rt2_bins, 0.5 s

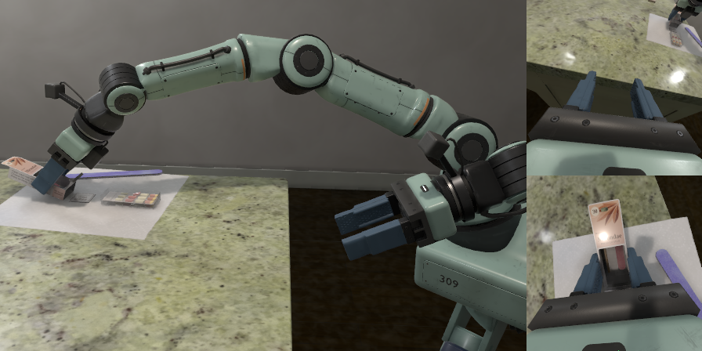R 462 -684 32, 35 -56 -75, -85 -53 0, 41. L 341 -147 77, 61 -68 -40, -74 -67 0, 56. Camera 907 182 429, -70 -60 -39, -65 76 2

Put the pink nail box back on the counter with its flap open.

0 140 161 144 138 135 135 152 128 128 128 128 128 128 103
